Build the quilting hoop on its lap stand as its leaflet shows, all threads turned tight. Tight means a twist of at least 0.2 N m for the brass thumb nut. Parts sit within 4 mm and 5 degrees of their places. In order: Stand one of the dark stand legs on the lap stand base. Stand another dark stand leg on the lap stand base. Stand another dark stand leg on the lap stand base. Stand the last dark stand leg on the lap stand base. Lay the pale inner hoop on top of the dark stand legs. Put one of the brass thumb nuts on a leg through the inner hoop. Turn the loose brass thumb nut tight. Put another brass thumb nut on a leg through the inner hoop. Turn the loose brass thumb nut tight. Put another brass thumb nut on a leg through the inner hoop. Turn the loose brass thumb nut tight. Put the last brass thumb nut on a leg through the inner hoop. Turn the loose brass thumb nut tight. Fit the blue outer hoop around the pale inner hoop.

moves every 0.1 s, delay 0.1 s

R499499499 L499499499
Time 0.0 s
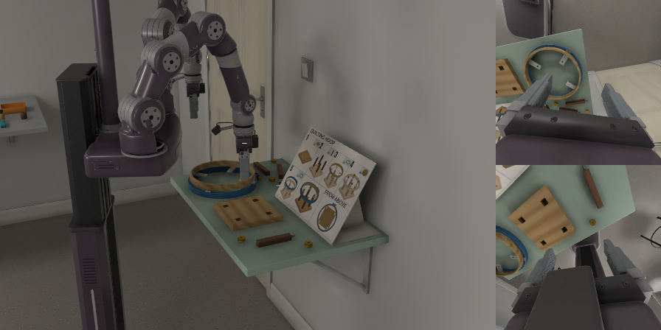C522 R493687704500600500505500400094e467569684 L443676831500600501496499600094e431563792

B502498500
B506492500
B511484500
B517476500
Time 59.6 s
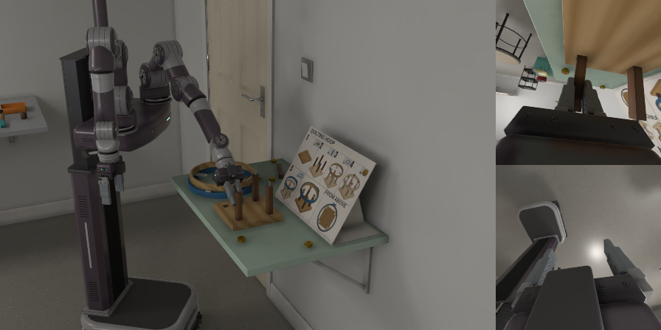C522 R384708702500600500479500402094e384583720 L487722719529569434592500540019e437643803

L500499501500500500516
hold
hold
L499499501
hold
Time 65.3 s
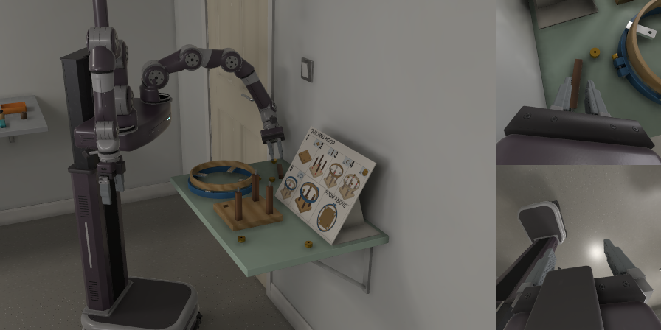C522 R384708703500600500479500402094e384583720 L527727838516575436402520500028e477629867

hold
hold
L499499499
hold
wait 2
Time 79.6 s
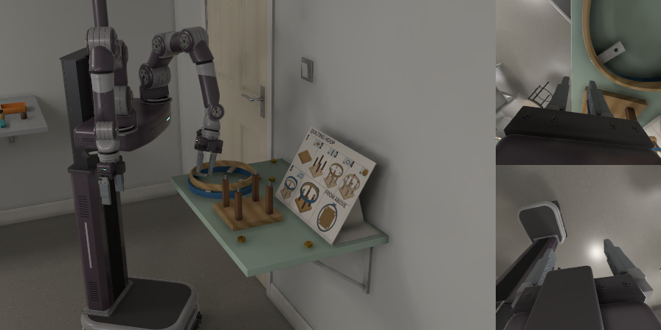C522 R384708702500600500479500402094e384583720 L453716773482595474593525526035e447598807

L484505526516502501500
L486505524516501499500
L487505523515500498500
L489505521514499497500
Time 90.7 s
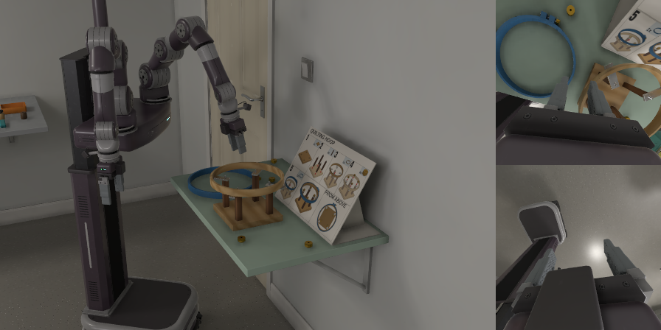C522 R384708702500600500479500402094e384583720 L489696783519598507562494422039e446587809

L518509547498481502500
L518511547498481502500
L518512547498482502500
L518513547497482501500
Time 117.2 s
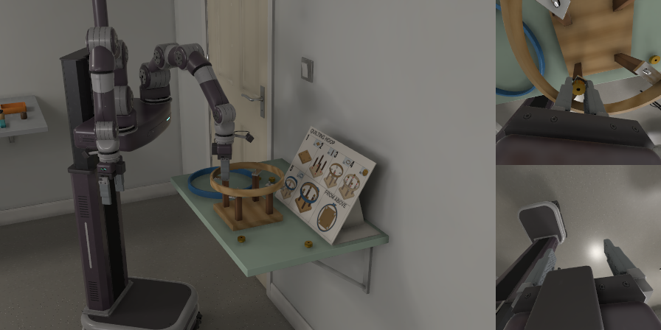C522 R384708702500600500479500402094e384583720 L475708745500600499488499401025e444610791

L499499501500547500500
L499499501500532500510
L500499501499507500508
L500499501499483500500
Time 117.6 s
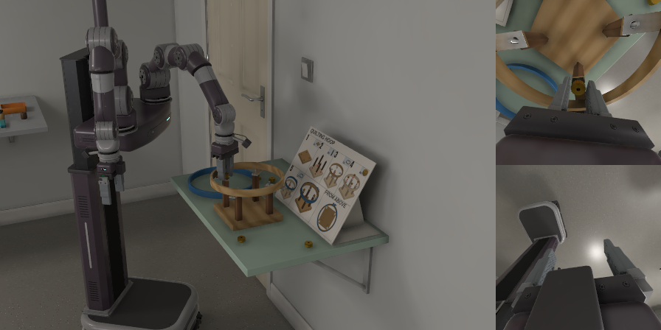C522 R384708702500600500479500402094e384583720 L475708745500600499436499423035e444610791

L499499502500461500500
L499499501500448500500
L499499501500443500500
L500499501500442500500
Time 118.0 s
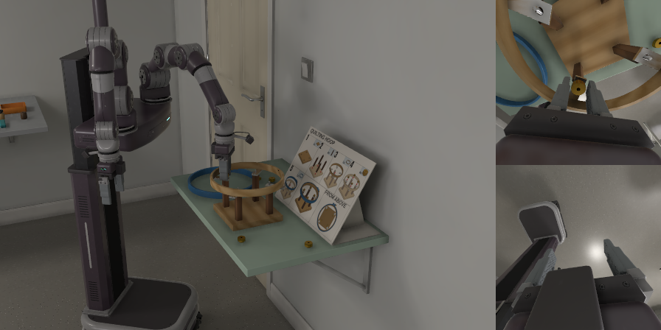C522 R384708702500600500479500402094e384583720 L475708745500600499489499401033e444610791

L500499501500442500500
L500499501500442500500
L499499501500442500500
L499499501500442500500
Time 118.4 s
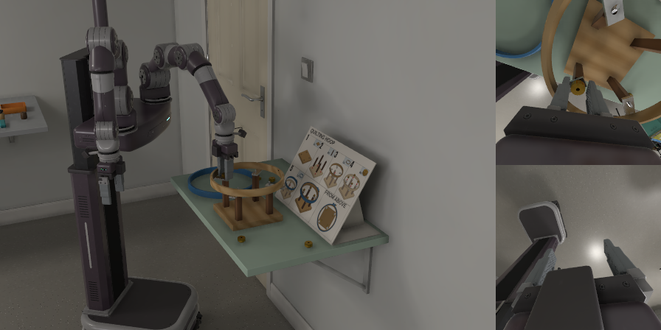C522 R384708702500600500479500402094e384583720 L475708745500600499566499425033e444610791

L499500501500442500500
L499499501500442500500
L499499501500442501500
L500499501500442501500
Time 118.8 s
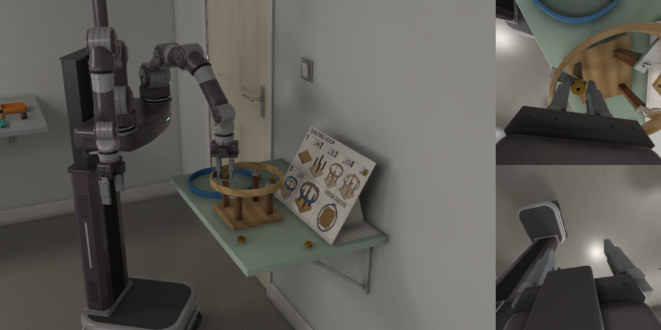C522 R384708702500600500479500402094e384583720 L475708745500600499600500499033e444610791

L500499502500442500500
L499499502500442500500
L499499501500442500500
L499499501500442500500
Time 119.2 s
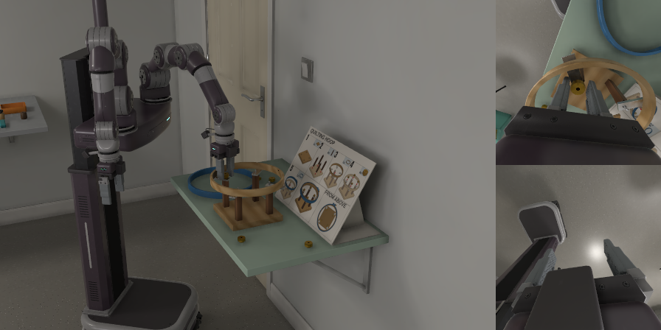C522 R384708702500600500479500402094e384583720 L475708745500600499568501574033e444610791

L499499501500442500500
L499499501500442500500
L500499501500442500500
L500499501500442500500
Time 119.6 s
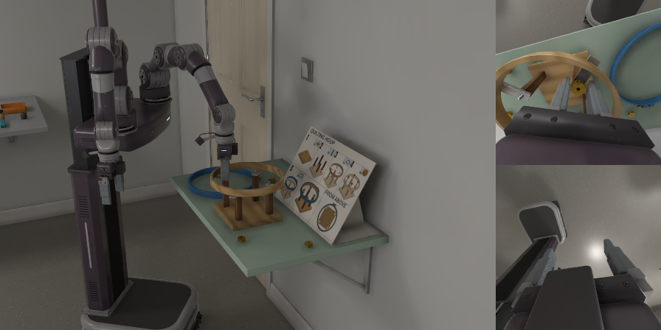C522 R384708702500600500479500402094e384583720 L475708745500600499491501600033e444610791

L500499501500442500500
L499499501500442500500
L499499501499442500500
L499499501499442500500
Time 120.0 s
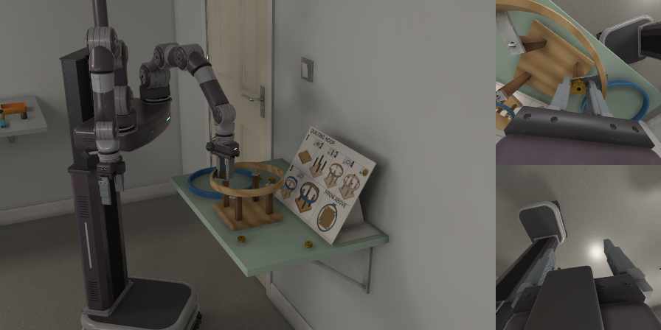C522 R384708702500600500479500402094e384583720 L475708745500600499420500560033e444610791

L499499502500442500500
L500500502500444500500
L500500501500453500500
L499499501500466500500
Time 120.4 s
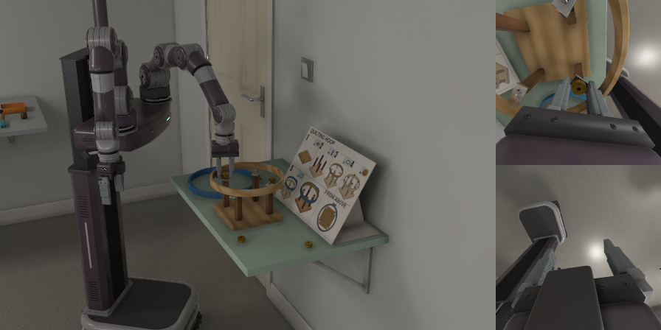C522 R384708702500600500479500402094e384583720 L475708745500600499403499476033e444610791

L499499501500482500500
L499499501500493500500
hold
hold
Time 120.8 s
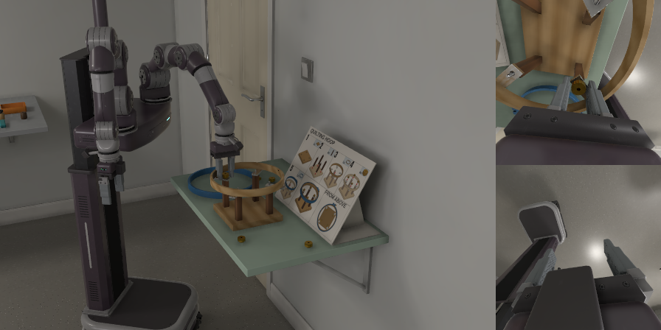C522 R384708702500600500479500402094e384583720 L475708745500600499408499460033e444610791

L500499501500512500467
L500499501500526500500
L499499501500541500500
L499499501500551499500
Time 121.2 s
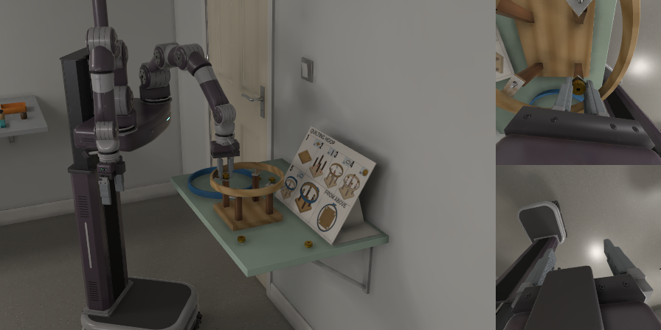C522 R384708702500600500479500402094e384583720 L475708745499600499401499484025e444610791

L499499501500557499500
L500499501500558500500
L500499501500558500500
L500499502499558500500
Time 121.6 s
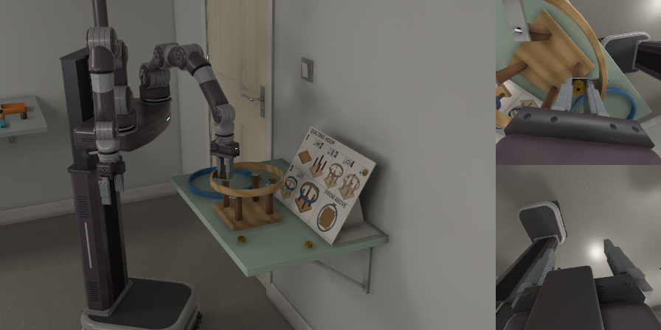C522 R384708702500600500479500402094e384583720 L475708745500600499420500560025e444610791

L500499501499558500500
L500499501500558500500
L499499501500558500500
L499499501500558500500
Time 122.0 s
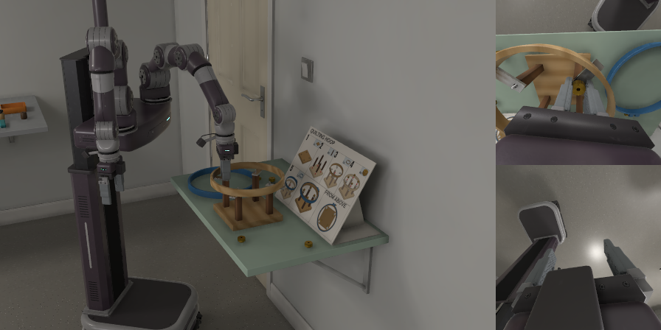C522 R384708702500600500479500402094e384583720 L475708745500600499491501600025e444610791

L499499501500559500500
L500499501500559500500
L500499501499558500500
L499499501499558500500
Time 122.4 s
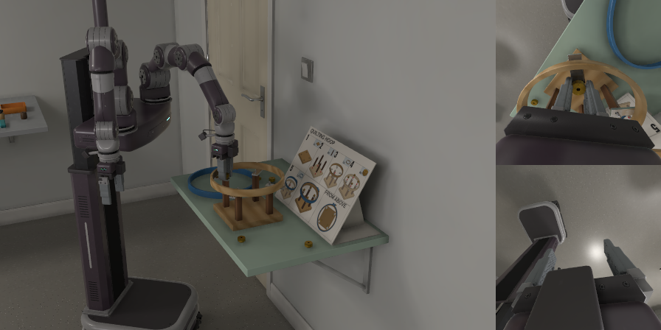C522 R384708702500600500479500402094e384583720 L475708745499600499576501566025e444611791

L499499501500558499500
L499499501500558499500
L500499501500558500500
L500499501500558500500
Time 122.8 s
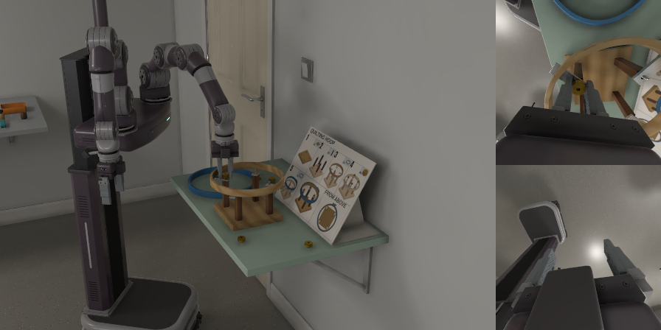C522 R384708702500600500479500402094e384583720 L475708745500600499599500488025e444611791

L500499501499558500500
L499499502499558499500
L499499501499558499500
L500499501500558499500
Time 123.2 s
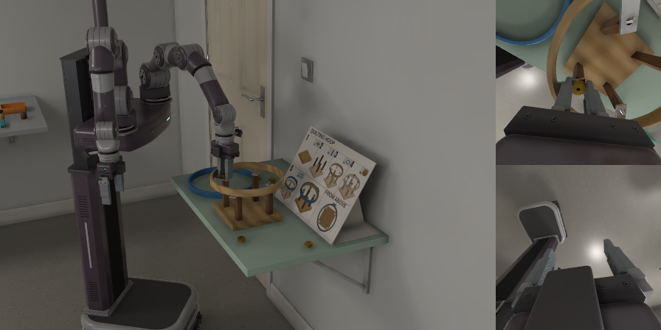C522 R384708702500600500479500402094e384583720 L475708745500600499566499425025e444610791

L500499501500559500500
L500499501500558500500
L499499501499558500500
L499499501499556500500
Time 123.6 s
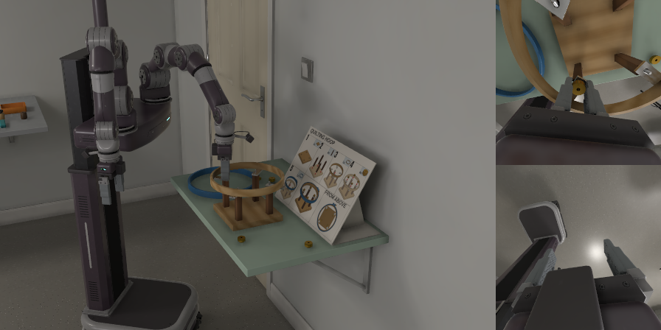C522 R384708702500600500479500402094e384583720 L475708745500600499488499401025e444611791

L499499501499547500500
L499499501500532500510
L499499501500507500508
L499499501500483500500
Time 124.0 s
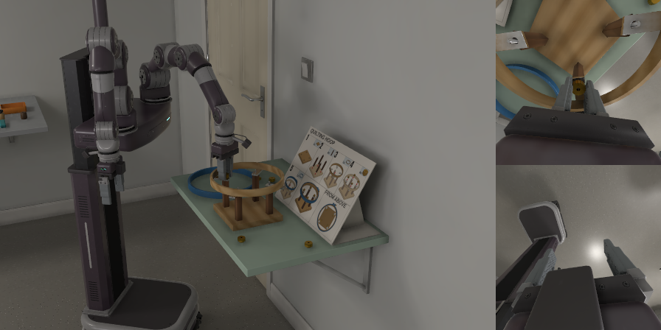C522 R384708702500600500479500402094e384583720 L475708745500600499436499423025e444611791

L500499502500461500500
L500499502500448500500
L499499501500443500500
L499499501500442500500
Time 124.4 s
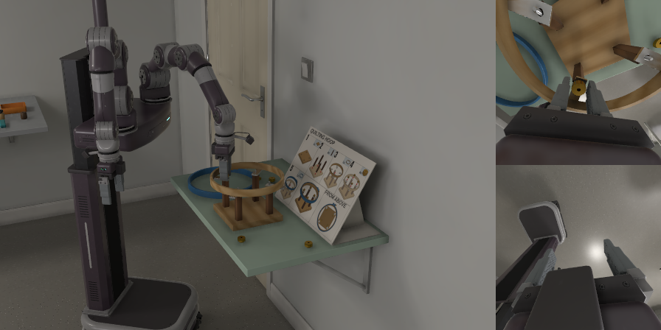C522 R384708702500600500479500402094e384583720 L475708745500600499488499401033e444611791

L499499501500442500500
L500499501500442500500
L500500501500442500500
L499500501500442500500
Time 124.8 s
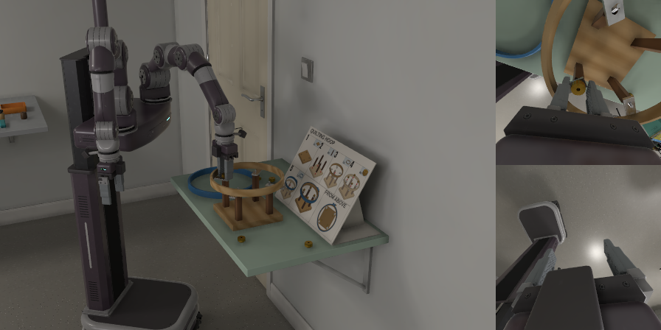C522 R384708702500600500479500402094e384583720 L475708745500600499566499425033e444610791

L499499501500442500500
L499498501500442500500
L500499501500442500500
L499499501500442500500
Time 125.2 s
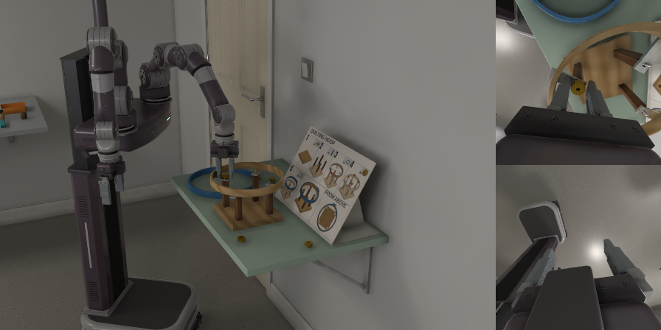C522 R384708702500600500479500402094e384583720 L475708745500600499600500499033e444610791

L499499501500442500500
L499499501500442500500
L500499501500442501500
L500499501500442501500
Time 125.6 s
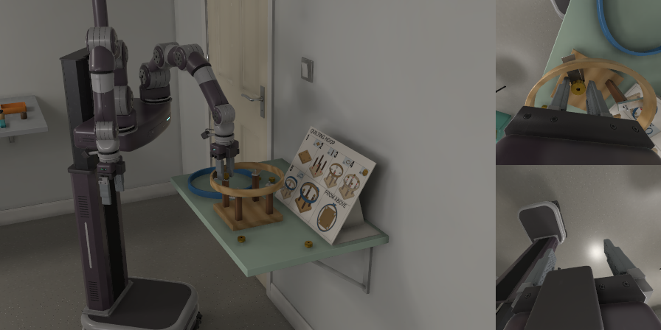C522 R384708702500600500479500402094e384583720 L475708745500600499568500573033e444611791

L499499502500442500500
L499500502500441500500
L499499501500441500500
L500499501500442500500
